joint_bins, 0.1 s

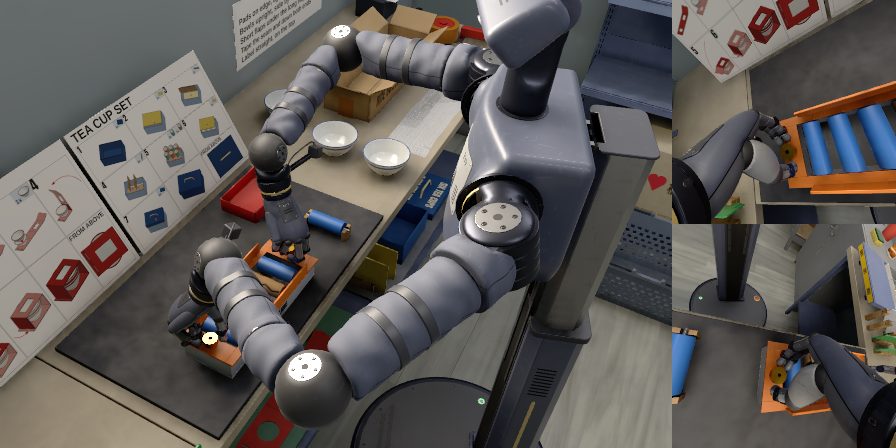R joints 86 24 -103 98 102 -67 -65, 435 -34 89, 21 -21 -95, -67 68 -30, 32, tips 15 23 124, 24 70 126, 7 70 125, -10 41 61, -22 40 55. L joints 77 51 -91 104 62 -70 58, 524 220 88, -30 0 -95, -95 0 30, 33, tips 14 -23 125, 24 -70 125, 6 -71 126, -10 -41 63, -22 -40 56. Torso joints 760. Base. Camera 206 921 1055, 10 -73 -68, -99 -17 3

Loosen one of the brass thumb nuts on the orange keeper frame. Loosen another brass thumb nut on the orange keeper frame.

132 132 122 135 118 142 174 85 128 128 128 128 128 128 128 128 128 128 128 128 127 128 129 129 129 127 123 144 137 79 88 128 128 128 128 128 128 128 128 128 128 128 128 128 128 129 128 128 128 128
